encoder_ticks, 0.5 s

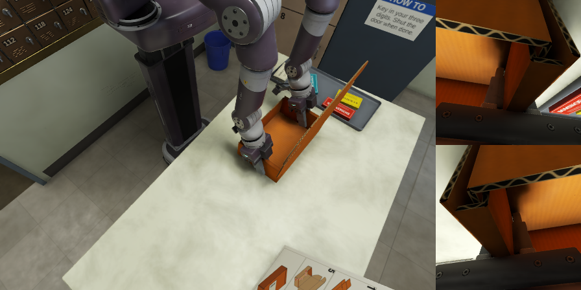R joints -11 70 31 80 9 -27 1, 473 -123 824, 42 1 -91, -3 100 0, 17. L joints -11 67 39 76 11 -27 1, 469 131 825, 43 1 -90, -2 100 0, 17. Torso joints 888. Base. Camera 591 -453 1519, -36 36 -86, 73 69 -1
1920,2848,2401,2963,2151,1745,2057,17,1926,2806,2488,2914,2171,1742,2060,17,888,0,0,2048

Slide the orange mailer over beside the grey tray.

1919,2850,2406,2963,2151,1729,2058,10,1925,2805,2488,2915,2172,1743,2060,35,887,0,0,2048
